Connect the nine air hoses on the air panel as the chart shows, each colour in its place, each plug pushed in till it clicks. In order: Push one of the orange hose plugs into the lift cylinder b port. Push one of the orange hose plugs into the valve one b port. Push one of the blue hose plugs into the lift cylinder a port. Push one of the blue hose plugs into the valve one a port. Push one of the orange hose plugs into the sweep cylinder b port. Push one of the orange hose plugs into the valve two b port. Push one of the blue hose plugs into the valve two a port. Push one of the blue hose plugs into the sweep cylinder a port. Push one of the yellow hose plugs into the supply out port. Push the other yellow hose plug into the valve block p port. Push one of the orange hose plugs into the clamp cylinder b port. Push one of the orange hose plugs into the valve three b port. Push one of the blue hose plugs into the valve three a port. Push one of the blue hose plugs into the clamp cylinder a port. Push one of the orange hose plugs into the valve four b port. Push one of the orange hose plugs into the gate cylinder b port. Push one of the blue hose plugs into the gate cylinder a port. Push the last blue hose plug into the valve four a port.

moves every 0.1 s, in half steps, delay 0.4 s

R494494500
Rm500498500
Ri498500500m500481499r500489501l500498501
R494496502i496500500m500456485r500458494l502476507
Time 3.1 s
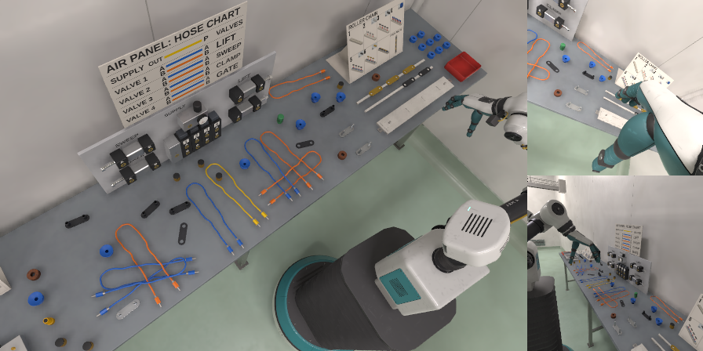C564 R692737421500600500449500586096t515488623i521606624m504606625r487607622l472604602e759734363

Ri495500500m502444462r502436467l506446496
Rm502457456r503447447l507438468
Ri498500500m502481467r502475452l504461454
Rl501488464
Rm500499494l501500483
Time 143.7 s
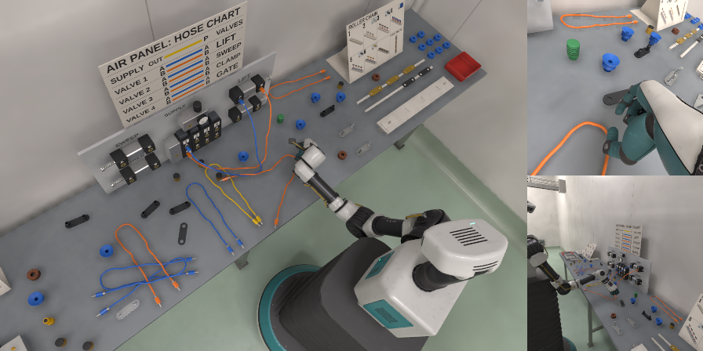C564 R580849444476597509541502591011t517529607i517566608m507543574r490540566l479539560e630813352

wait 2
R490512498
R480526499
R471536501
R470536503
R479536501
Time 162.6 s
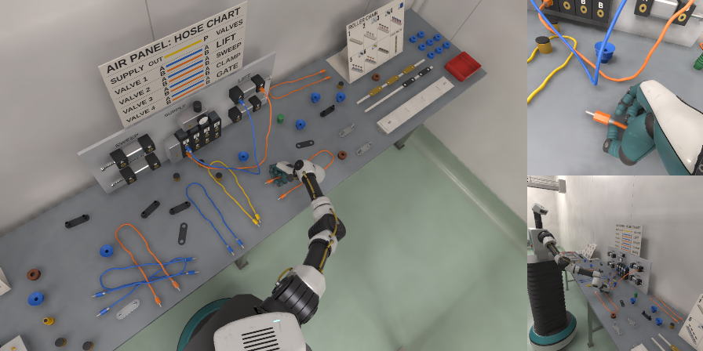C564 R552863415461590478450500587008t518530606i518564608m506543574r490540566l479539559e584784333

hold
Ri501495500
Ri501495500
Ri500495500
Rt499501500i500495500
Ri499500500
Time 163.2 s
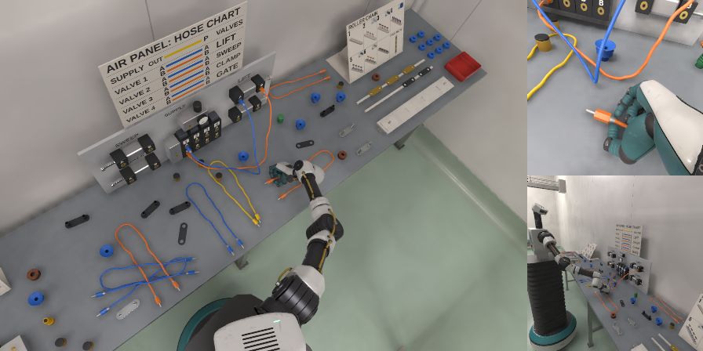C564 R552863415461590478450500587002t518534606i518560608m506543574r490540566l479539559e583784333

Rt500503498i501495497m500500499r500500499
Rt501509495i502490494m500500497r500500497l500500498
Rt501511494i502488493
Rt501506497i502493496m500500497r500500497l500500497
R499492496t501505498i501494497m500500497r500500497
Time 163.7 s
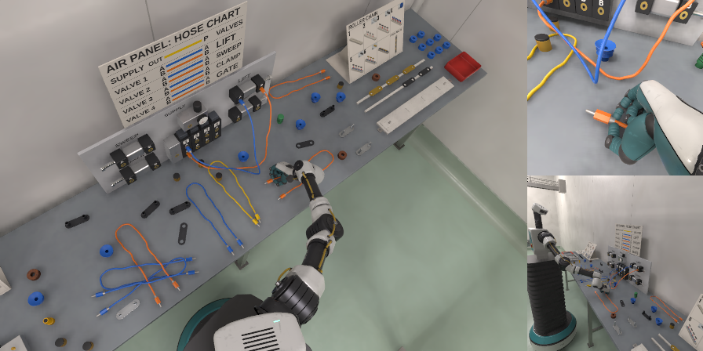C564 R552863415461590478450500587000t517535606i519556608m506543574r490540566l479539559e583784333

R499484496m500500497r500500497l501501498
R499472496m500500497r500500497l501501498
R499462496m500500497r500500497l500501498
R498452498
R498446498m500500497r500501497l500500498
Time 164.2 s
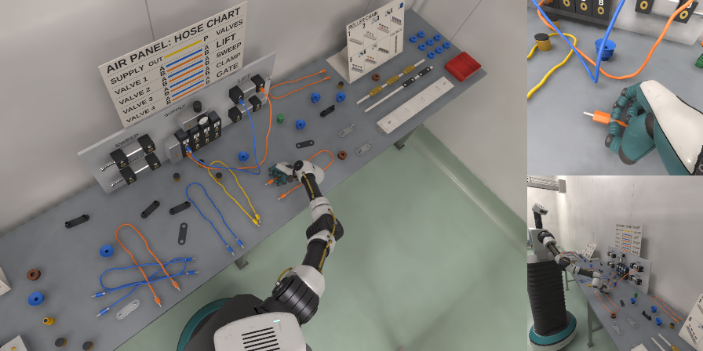C564 R552863415461590478450500587000t518536606i520554608m506543569r490540562l479540556e584784333

R497454497
R499472496m500500497l500501498
hold
Rm500501498r499501499
hold
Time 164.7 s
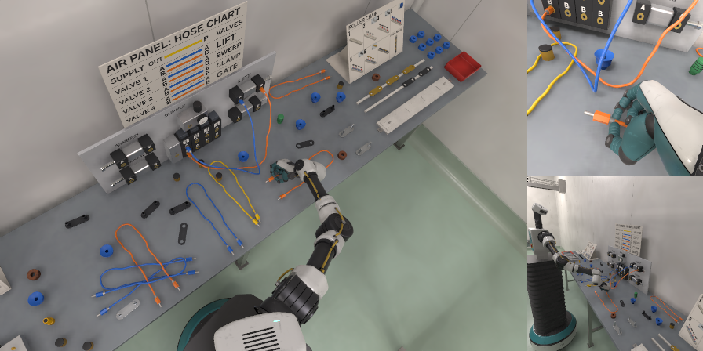C564 R552854415462590479450500587000t518536606i520554608m506543566r491540558l479541553e593777332

R496492499
R493470511499498496500m500501500r500502499l500500499
R492444525496494491500
R496416538495492487500
R502398546494494482500
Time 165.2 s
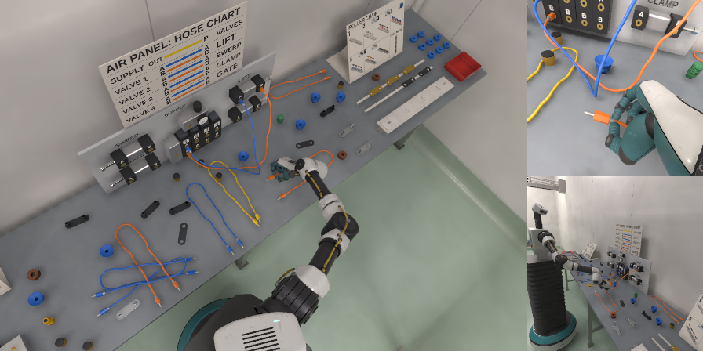C564 R552852415462590478450500587000t518536606i520554608m506544563r490542556l478542552e593776332

R514382546493500478500
R525374543491506475500
R537368537490512473500
R545366528488516473500
R551368520487522475500t501507497i501493496
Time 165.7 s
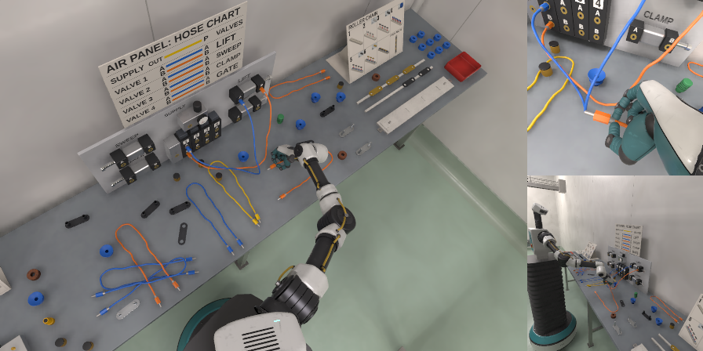C564 R554831425474593473448511585000t518536606i520554608m506545563r490543556l478542551e589771338

R555368510489528475500t501509496i501491495
R555368502489534475500t501510495i501490494
R550366495491538477500t501511494i501489493
R533364491495542478500t502513493i502488492
R512362490500546480500i501487492
